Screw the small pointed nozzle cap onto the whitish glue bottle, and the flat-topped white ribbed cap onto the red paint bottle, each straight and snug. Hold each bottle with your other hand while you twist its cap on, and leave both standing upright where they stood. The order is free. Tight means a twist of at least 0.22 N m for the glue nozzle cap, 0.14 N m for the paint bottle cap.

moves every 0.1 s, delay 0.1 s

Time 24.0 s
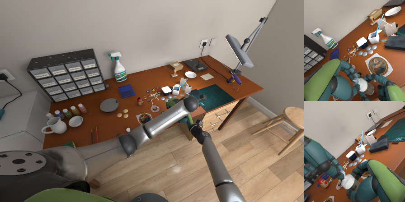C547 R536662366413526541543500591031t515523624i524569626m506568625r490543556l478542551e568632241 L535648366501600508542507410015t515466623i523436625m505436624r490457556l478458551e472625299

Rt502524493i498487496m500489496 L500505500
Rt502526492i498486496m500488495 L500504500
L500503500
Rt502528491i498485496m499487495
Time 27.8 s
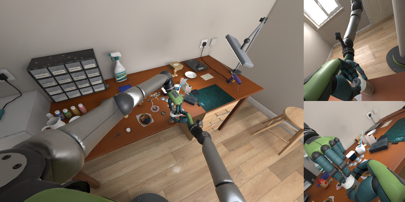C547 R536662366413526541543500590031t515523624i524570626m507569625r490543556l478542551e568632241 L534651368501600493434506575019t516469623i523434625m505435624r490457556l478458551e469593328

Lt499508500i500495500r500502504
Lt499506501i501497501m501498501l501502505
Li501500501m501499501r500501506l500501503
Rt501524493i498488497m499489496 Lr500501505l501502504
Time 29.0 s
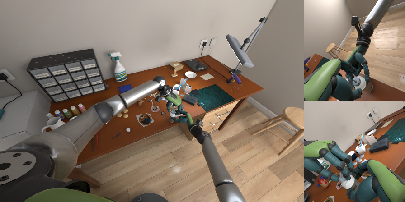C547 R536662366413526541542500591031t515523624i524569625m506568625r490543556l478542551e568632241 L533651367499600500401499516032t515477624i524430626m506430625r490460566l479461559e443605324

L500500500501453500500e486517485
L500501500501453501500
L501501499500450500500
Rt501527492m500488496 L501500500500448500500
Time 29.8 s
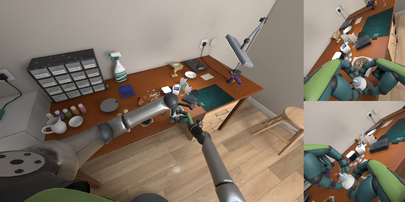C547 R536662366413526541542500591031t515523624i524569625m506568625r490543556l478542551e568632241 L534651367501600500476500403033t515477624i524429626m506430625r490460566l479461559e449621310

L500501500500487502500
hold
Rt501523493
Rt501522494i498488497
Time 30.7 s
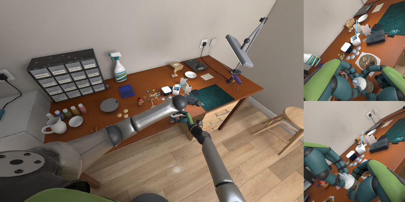C547 R536662366413526541542500591031t515523624i524569625m506568625r490543556l478542551e568632241 L534652366500600500500500400022t515472625i524436626m506434625r490460566l479461559e456622308

Rt502530490i498484496m499486495 Lt501492498i499507498m500503499
Lt502481493i498511496m500507496r500500497l500499498
Lt503477491i498513496m500510495l501500497
Rt501528491i498485496m500487495 Lr500500497l501499497
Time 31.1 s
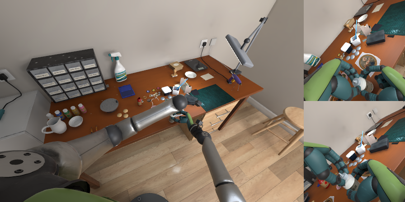C547 R536662366413526541542500591031t515523624i524569626m506568625r490543556l478542551e568632241 L534652366500600500500500400017t515469624i524438626m506437625r490460565l479461559e456622308

Lt503476491i497515495m499511495r500500497l501499497
Rt501525492i498486496m499488495 Lr500500497
Rt501524493m499489496 L500500500501503500500t503477492m499511496r500500497l500500498
Rt501523493i499487496 L500500500501510500500
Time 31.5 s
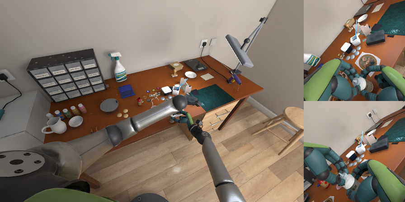C547 R536662366413526541543500591031t515523624i524570626m507568625r490543556l478542551e568632241 L534652366500600500500500400015t514468624i524438626m506438624r490460561l479460555e456622308

Rt501524493 L500500501500519500500t503478492i497514495m500509496r500499497l500500498
L500500501499527499500t503479493i498513496m501508497
Rt501526492i498486497m499488496 L499500500499533499500l500499498e470491510
L499500500500536499500t503477491i498514495r499499499e470487512
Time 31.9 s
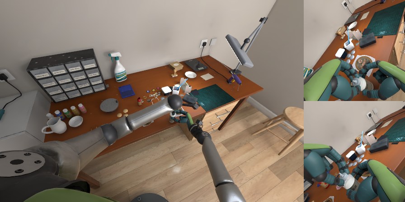C547 R536662366413526541543500590031t515523624i524570625m506568625r490543556l478542551e568632241 L534652367500600500474500403016t515469624i524438626m505438625r491459558l479460552e449621310

Rt501527491i498485496 L500500500500536499500t502478492r499499499l500499499
Rt501526492i498486496 L500500500500536499500t502480494i497512496l500499499
Rt501525493 L499500501499535499500t502481494m499508497r500499499
L499500501499535499500t502482494m499507497
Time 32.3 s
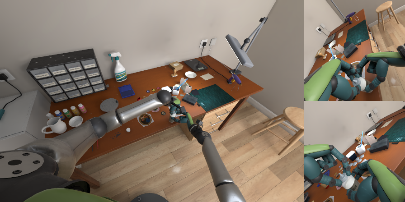C547 R536662366413526541543500591031t515523624i524569626m506568625r490543556l478542551e568632241 L534652366500600501427500431016t515469624i525438626m506438625r490458557l478459551e439615315

L499500500500536499500t502483494i498511496m500506497r500499499
Rt501524493i499487496m500489496 L499500500500535500500t502484495i498511497
Rt501524493i499488497m500490496 L500500501500535500500t502483494i498511496
L500499501499536499500t502480493i498513496m500508497
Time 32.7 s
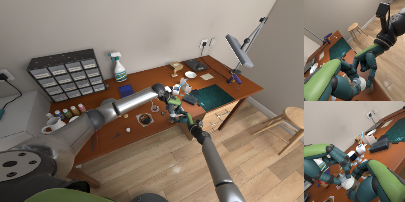C547 R536662366413526541542500591031t515523624i524569625m506568625r490543556l478542551e568633241 L534652366500600501403500478016t515469624i524438626m506438625r490457556l478458551e437608321

Rt501525493 L500499500499537499500t501480493
Rt501526492i498487496m499489496 L500500500500536500500t500479492i497514495
L500500500500536500500t498479493
Rt500527492 L500500500500537500500t497480493
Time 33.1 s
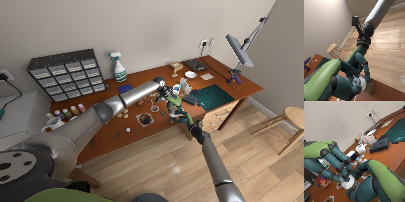C547 R536662366413526541543500590031t516522624i524569625m506568625r490543556l478542551e568633241 L534652367500600500403500525016t518469624i525438626m506439625r490457556l478458550e447603325

Rt501529491i498486497 L500500500500533500500t495481493m500506497
Rt501530490m500489496 L499499499500526500500
Rt500529491m500490497 L499499499500518500500t492481493m500505498
Rt500528492i499488497 L500499500500509500500
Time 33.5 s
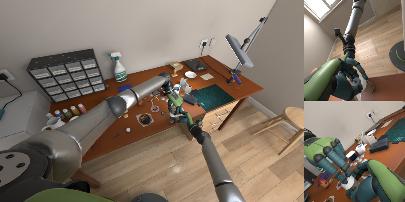C547 R535662366413526541543500590031t516522625i523568625m506567624r490543556l478542551e568633241 L534652367500600500430500572015t521468624i523437626m505440624r490457556l478458550e461597328

Rt500526492i499489497m500492498 L500500500t491479492
Rt500523494i499491498m500493499
Rt499521494i499492498m500494499 Lt491480493m501503499
Rt499519495i499493498m499495499 Lt495488496i499510497m501502499
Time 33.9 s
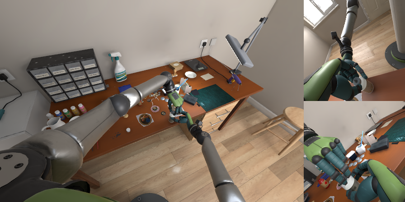C547 R535662366413526541543500590031t515521625i524568625m507567624r490543556l478542551e568633241 L534652367501600500436500577014t519468624i523436626m505441624r490457556l478458550e465595328

Rt499518495i499494498m499496499 L500499500500498501500t500498500i500502500m500501500
Rt499521495i499493498m500495499 L500500500500497501500t501501500i500499500m500499500
Rt500527493i499490498m500492498 L499500500500498500500t500501500i500499500m500498500
Rt501533489i498486496m499489496 Lt499501500i500499500m500497500
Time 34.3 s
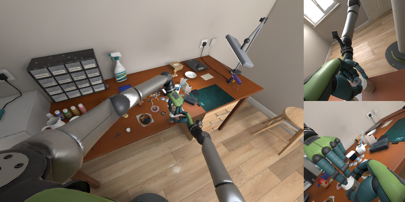C547 R535662366413526541543500590031t515521624i524568625m506567625r490543556l478542551e568633241 L534652367500600500434500575017t520470625i524435627m505441624r490457556l478458550e464595328

Lt499502500i500498500m500497500
Rt501528491i498486496 Lt498507499i500494499m500492500r500501502l500501502
Rt501526492m500489496 Lt497506500m501491500r500501503l500501503
Rt501525493i498487497m500490497 Lt497503500i500497499r500502507l501502506
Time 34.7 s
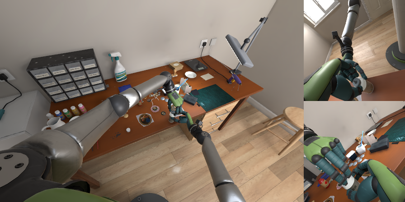C547 R535662366413526541542500591030t515523624i524569625m506568625r490543556l478542551e568633241 L534652367500600500434500575025t519473624i524432626m505435624r490458556l478459551e464596328

Rt500523493i498488497m500491497 Lm501498501r500500505l500501504
Rt500522494i499489497 Lt498500500i500501500r500500503
Rt500519495i499490497m500492497 L500500500501496500500r500500502l500500502
L499500500501488500500r500500502
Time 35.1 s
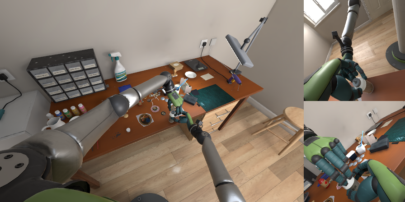C547 R536662366413526541542500591031t515523624i524569626m507568626r490543556l478542551e568633241 L534652367500600500433500575032t516477624i524429625m506429625r490459562l478460556e464596328

L498500500500477500500r500500502
Rt500523494i498488497m499491497 L499500500500462500500r500500502l501500502
Rt501527492i498486497m499489496 L500500500500456500500e454518490
Ri498486496 L500500500500463500500r500501501e464511492
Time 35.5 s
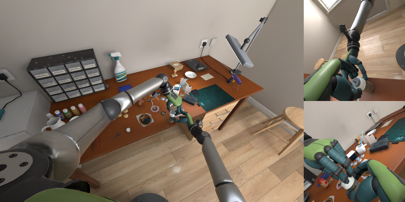C547 R536662366412526541542500591031t515523624i524569625m507568626r490543556l478542551e568632241 L533652367499600501412499547032t515477624i524430625m506429625r490459565l478460558e451602326

Rm499488496 L500500499500476499500
Rt501525492m499489496 L500500499500488499500
hold
hold
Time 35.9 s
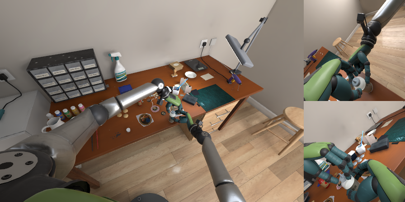C547 R536662366413526541542500591030t515523624i523569625m506568626r490543556l478542551e568632241 L533652366500600500400500509032t515477624i524430625m506429625r490460566l479460559e441605323

hold
L501501500t500496500i500505500m500505500
Rt501526492 Lt500495500
L501501500500500501500t500495500i500506500m500506500
Lt500496500i500506500m500506500
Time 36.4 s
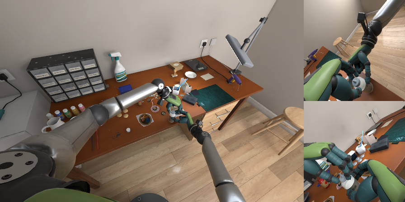C547 R536662366413526541542500591030t515523624i523569625m506568626r490543556l478542551e568632241 L533652366500600500400500509027t515475624i524432626m506432626r490460566l479460559e441605323

Lt500496500
Lt500501500i500501500m500501500
Lt501485495i499507497m499508496r500500499l500500499
Lt503471489i498514495m499514493r500500497l500500497
Lt504466485i497517493m499517491
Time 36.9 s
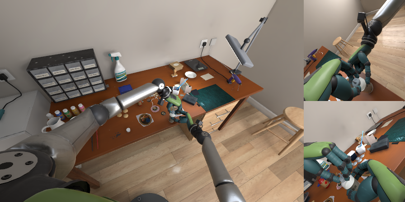C547 R536662366413526541542500591030t515523624i523569625m506568626r490543556l478542551e568632241 L534652366500600500400500509017t515470624i524438625m506437625r490460565l479460559e441605323

Lt505466484i497518493m499518491r500500497l501500497
L500500500500501500500r500500497
Rt501525493i499487497 L500499500500507500500t504468485i496518493m500517492r500500497l501499498
L500500500500514500500t504470487i495517493m501515493r500500497l500500498
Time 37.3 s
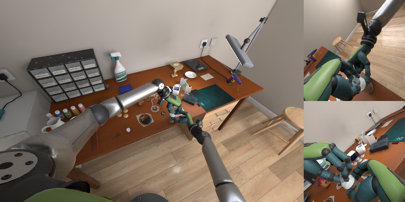C547 R536662366413526541542500591030t515523624i523569625m506568626r490543556l478542551e568633241 L533652366500600500401500511014t515468623i526439625m504439624r490460561l479460555e441605323

L501500500500522500500t503474489i496516494m502514494l500500498
L500500500500529500500t502476491i497515495m502512495r500499497l500500498
Rt500523494i498488497 L500500500499532500500t500478492i497513496m501511496l500499498
Rt500522494m500491497 L500500500499531500500t497480493i497512496m500509497
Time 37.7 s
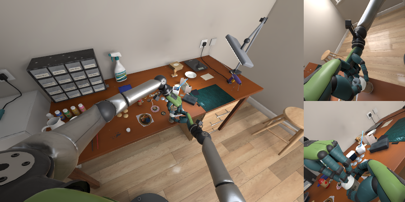C547 R536662366413526541542500591031t515522624i524569626m506568625r490543556l478542551e568632241 L533652367500600501411500546014t520468624i524438625m506439624r490460558l479460553e449602326

Ri499490497 L500500500500525500500t494482494i498512496m500507498r499499499l500499499
Rm500493498 L499500500500518500500t492484494m500505498l500499499
Rt501525493m499492498 L499500500500510500500t490484495i498511496r500499499
Rt500527492i498490498 Lt489485495i498511496m501504498r500498499
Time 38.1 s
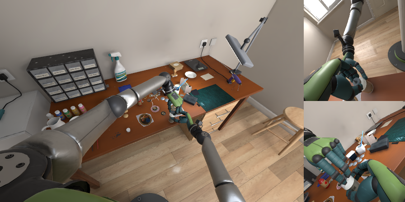C547 R535662366413526541543500590031t515521625i524568625m507567625r490543556l478542551e568633241 L533652367500600500431500572014t522468624i524438626m505441625r490459557l478458551e461597328

Rt500528491i498489497m499491497 Lt489483494i498512496m501505498
Lt489481493i499513496
L500500499500502500500t488480493
Rt500529491 L499500499500509500500t488481493m501506497
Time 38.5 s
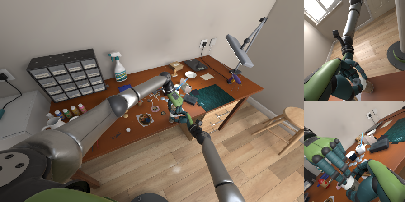C547 R535662366413526541543500590031t516521625i523568625m506566624r490543556l478542551e568633241 L533652367500600500431500573014t521468624i524438626m505440625r490457556l478458551e462596328

Rt500527492m500492498 L499500500500514500500t488481493i498512496
L500501500500510501500t488483493i498511496m501506497
L500500500
Rt499525493i499490498m500493498 L500500500500502500500i498508497
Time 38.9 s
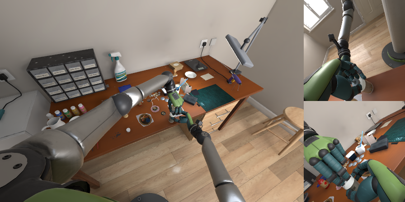C547 R536662366413526542543500590031t516522625i523568625m506566624r490543556l478542551e568633241 L533652367500600500442500581014t519468624i524440625m506438625r490457556l478458551e467594328

Lt489480492i498509497m500511496
Rt499524493 Lt489477490i498510496m500512495
Rt499523494m500494499 Lt489476490i498511496m500513495
Rt498522494i499490498 L500501500500504500500
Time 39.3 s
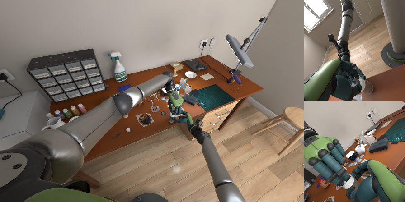C547 R536662366413526542543500590031t516522625i524569625m506567625r490543556l478542551e568633241 L533652367500600500443500582014t518468624i524441625m506438625r490457556l478458551e467593328

Rt498523493 L501501500500508500500m500513494
Lt489477490i498509497m500512495
Rt500519495m499493498 Lt491478491i499507497m500511495
Rt501519495i499489497 Lt492479492i499506498
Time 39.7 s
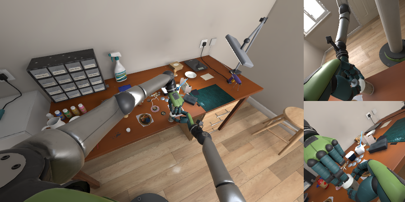C547 R536662366413526542543500590027t514526624i524569626m507567625r490543556l478542551e568633241 L533652367500600500448500585014t515469624i524442624m507437626r490457556l478458551e470592328

L501501499500501500500t493480492
Rt501514496i499491498m500494498 L501500499500499500500i498505498
Rt500505499i500497500m500498500 L501501499500487500500t493481493
Rt500499500i500501500m500501500 L501501500500475500500
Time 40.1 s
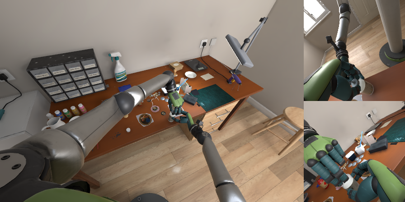C547 R536662366413526542543500590028t514525624i524569625m506567625r490543556l478542551e568633241 L533652367500600500445500583015t515469624i524442624m507437626r490457556l478458551e470592328

Ri500501500m500502500 L500500500500470500500t495478492i499507498m499513495e460518498
Rt500498500i500501500m500502500 L501500499500470500500t498477491m499514494e463515496
Rt500497500i500501500m500503500 L501501499500481500500t502477492i499505498
Rt500494500i499504500m500507500r500499501l500499501 L500501500500494499500t505479493i499503499
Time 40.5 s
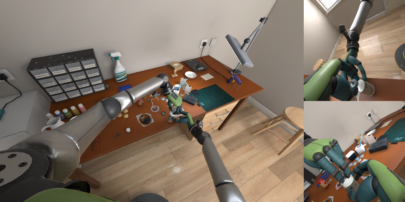C547 R536663366413526541543500590032t514523624i524572626m506569625r490543556l478542551e568633241 L533652366499600500416499554013t507468623i523444624m508435626r490457556l478458551e454599327

Rt500489500i499510499m500513500r501497503l500500503 Lt506481494i499502499
Rt501490500i499512499m500511500r500498506l500499504 Lt507482495i500501500
Ri500506499l501497504 Lm498514494
Ri501501500r500500503l501498503 Lt505482495
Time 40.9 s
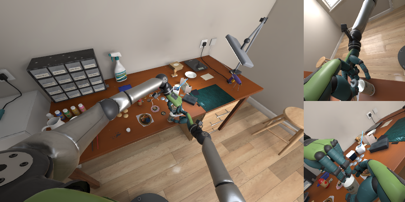C547 R536662366413526541543500591052t514514624i523582625m506581625r490540559l478541554e568632241 L533652366500600500414500552014t509469623i523443624m508435626r490457556l478458551e452600327

Rr500500502l501499504 Lt504483495i499503499
Rr500500502 Lt504484495
Ri500499500r500500502 Lt504485495i499503499m499513494
Rr500500502
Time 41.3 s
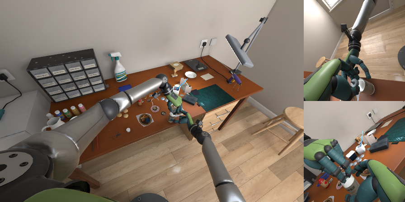C547 R536662366413526541543500591057t515511624i524583625m506583625r490540564l479539559e568632241 L533652366500600500415500552015t512469624i523442625m507436626r490457556l478458551e452600327

Rr500500502 Lt503482494i499504498m499514494
Lt502480493i499505498
Lt502476491i499507497m499516493
Lt502480493i499506498m499513494
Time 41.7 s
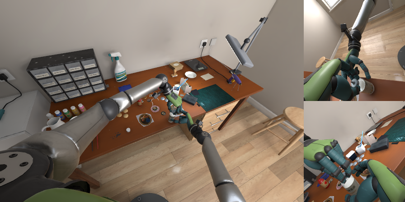C547 R536662366413526541543500591056t515511624i524582625m506583625r490540566l479539559e568632241 L533652366500600500415500552015t514469624i524442624m507436626r490457556l478458551e452600327

L499500501t501493498i499502499m500505498
L498500501t500501500i500499500m500499500
L497501502t500502500i500498500
L498501501t500502500i500498500m500498500
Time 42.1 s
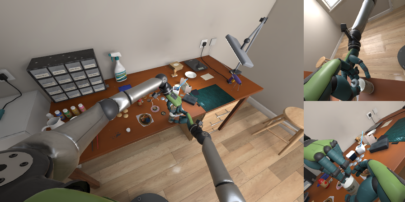C547 R536662366413526541543500591056t515511624i524582625m506583625r490540566l479539559e568632241 L533652367500600500415500552017t514470624i524441624m507435626r490457556l478458551e452600327

Re509497501 Lt500502500i500497500m500498500
Re516495502 L499500500t500505500i500493500m500495500r500501501l500500501
Re517494503 Lt501507501i500490501m500494500r500502504l500502504
Re515494503 Li500492501r500501503l500501503
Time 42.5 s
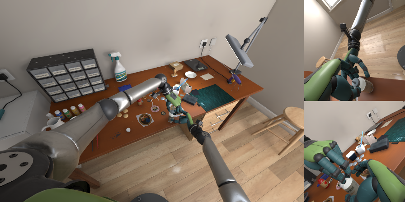C547 R536662366413526541543500590056t515511624i524582625m506583625r490540566l479539559e571631242 L532652367500600500415500552026t514474624i524435624m507431626r490458557l478458551e452600327

Re514494503 Li500495501r500501506l501502505
R502499499e514494502 L501497500l500500503
R509496496e516495497 L501490500r500500504l500500503
R516493491e519497490 L499481501r500500502
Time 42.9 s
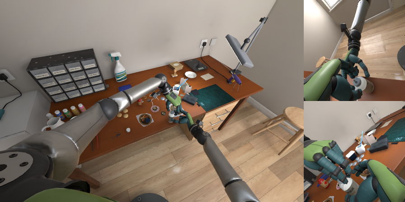C547 R536662365413526541542500591056t515511624i524582625m506583625r490540566l479539559e578629243 L532651367500600500415500552036t515479625i524428626m507427626r490459563l478460557e452600327

R521489483501502498500e526498480 L497474503500499500500r500500502l501500502
R519486474502504496500e536495471 L490473506500496500500
R503484463501507496500 L476484514500489500500r500501501
R481485456500509496500e552473480 L463496523500483500500l500501501
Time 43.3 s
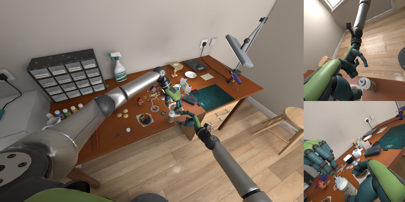C547 R544658359415528544546497589056t515511624i524582625m506583625r490540566l479539559e590627234 L530642368500600500413500550036t515479625i524428626m507427626r490459565l479460559e448597329

R461492459497510497500e534475500 L454506528499478501500
R448502470493510498500e505490514 L452510529500475500500
R440506478493508496500 L450511530500473500500
R438506484495507494500 L450508530500473500500
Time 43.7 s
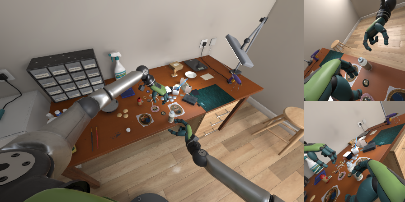C547 R527655341425536556560500580056t515511624i524582625m506583625r490540566l479539559e604618232 L509643381500600500401500515036t515479625i524428626m507427626r490460566l478461560e432598326

R438505486497508493500 L450504531501473500500
R443505487498508495500 L450503530501473500500
R455509488498506498500 L451506529500474501500e474494492
R473510491498504500500 L459510525500479501500
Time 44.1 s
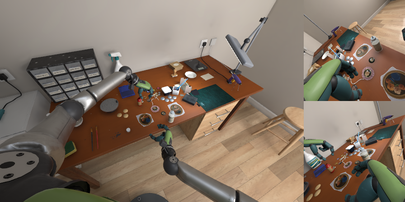C547 R502658335435544562569499573056t515511624i524582625m506583625r490540566l479539559e588626239 L487645395500600500404500474036t515479625i524428626m507427626r490460566l478461560e418598322

R487506494 L471517518501487500500
L483519510501495500500
L493512504
L498504501
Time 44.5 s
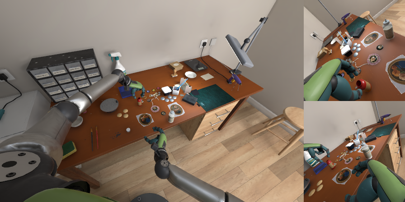C547 R497660333437545563570500571056t515511624i524582625m506583625r490540566l479539559e580630239 L476652402500600500409500458036t515479625i524428626m507427626r490460566l478461560e414598320

hold
hold
hold
L502504501
R500500500500501500500 L503508502500499500500
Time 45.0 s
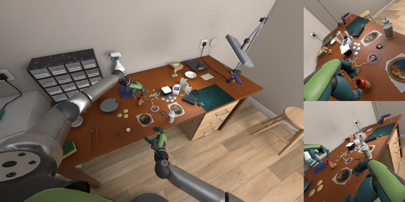C547 R497660333437545563570500571056t515511624i524582625m506583625r490540566l479539559e580630239 L476652402500600500409500458036t515479625i524428626m507427626r490460566l478461560e414598320

L503510502
L501510501
L500506500
hold
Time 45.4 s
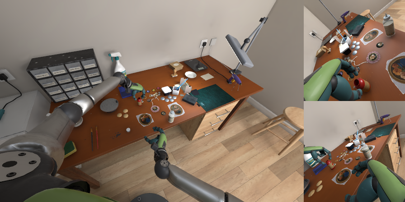C547 R497660333437545563571500570056t515511624i524582625m506583625r490540566l479539559e580630239 L477657402500600500409500458036t515479625i524428626m507427626r490460566l478461560e416599320

L500500500
hold
Lt500496500i500504500m500504500
Lt500490500i500509500m500509500
Lt501495499i500503499m500503499
Lt502482495i499509498m499509497r500499498l501500498
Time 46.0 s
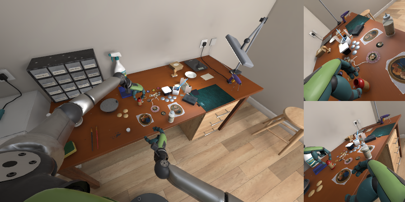C547 R497660333437545563571500570056t515511624i524582625m506583625r490540566l479539559e580630239 L477657402500600500409500458027t515474625i524432626m507432626r490460566l478461560e416600320

Lt500496500i500505500m500505500r500500501l501500500
Li500503501m500503501r500500501
Lt500495499i499502499m500502499
Lt503477490i498509496m499508495r500500497l500500498
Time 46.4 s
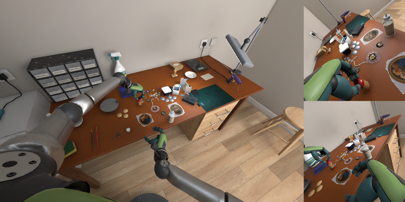C547 R497660333437545563571500570056t515511624i524582625m506583625r490540566l479539559e580630239 L477657402500600500409500458015t515468624i524438626m506438625r490460566l479461559e416600320

Lt504469485i498513494m499512493
Lt503473487r500500497l501500497
Lt503472486i497517493m500515493r500500497l501499497
Lt503471485i497518493r500500497
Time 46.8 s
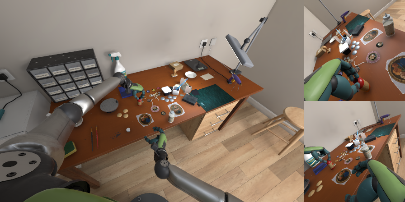C547 R497660333437545563571500570056t515511624i524582625m506583625r490540566l479539559e580630239 L477657402500600500409500458010t516462622i524438625m505438624r490460563l479461557e416600320

Lt503469484i497520492m500518492r500500497l500500498
Lt503471486i498519493m499517493r500500497l500500498
L500499499t503473487i498518494m499516493l500500498
L500496497t503475489i497515495m499514494r500499498l500499498
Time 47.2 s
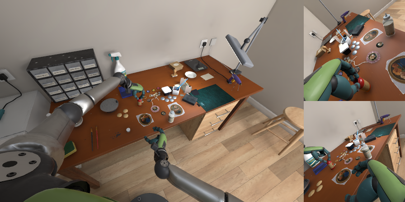C547 R497660333437545563571500570056t515511624i524582625m506583625r490540566l479539559e580630239 L477657402500600500409500458010t516463623i524439625m506438624r490460559l479460554e416600320

L501492494t502478491i497513495m501511495l500499498
L502490489t501482493i497510496m501510496r499499499
L503491483t501484494i498509497m501508497r499499499l500499499
L505493472t501486494i498508497m500507497
